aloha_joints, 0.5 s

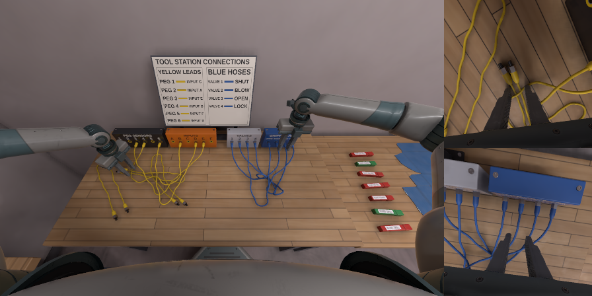R joints 80 50 -95 104 80 -79 55, 584 -299 117, 0 0 -100, 0 -100 0, 30. L joints 87 64 -123 100 82 -55 107, 516 464 17, 0 -1 -100, 93 -36 0, 30. Torso joints 833. Base. Head 0 52. Camera 129 -1 701, 61 0 -79, 0 -100 0
[1.527, 1.123, -2.148, 1.746, 1.437, -0.962, 1.869, 0.23, 1.400, 0.877, -1.659, 1.815, 1.404, -1.387, 0.961, 0.24, 0.833, 0.000, 0.000, 0.000, -0.001, 0.908]

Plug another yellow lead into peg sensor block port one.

[1.579, 1.167, -2.134, 1.794, 1.435, -1.025, 1.867, 0.24, 1.401, 0.879, -1.658, 1.818, 1.404, -1.388, 0.962, 0.24, 0.833, 0.000, 0.000, 0.000, -0.002, 0.908]
